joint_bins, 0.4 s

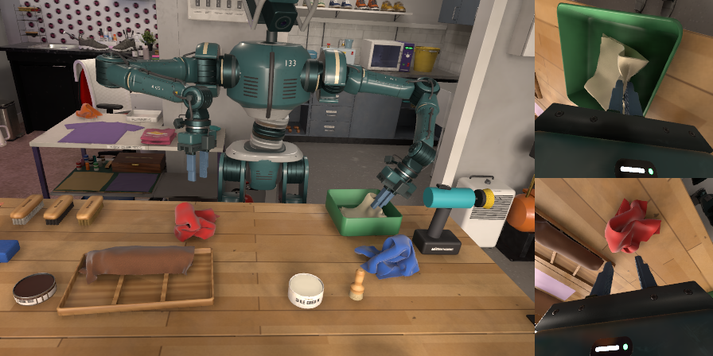R joints 96 53 -100 119 81 -80 7, 430 -200 171, 18 0 -98, -85 50 -15, 39. L joints 49 84 -77 104 112 -55 10, 356 346 52, 3 -51 -86, -7 86 -51, 5. Torso joints 496. Base. Camera 1352 -60 604, -90 5 -43, 3 100 6

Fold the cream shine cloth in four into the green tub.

128 128 128 128 128 128 128 90 128 126 126 131 108 129 141 0 128 128 128 128
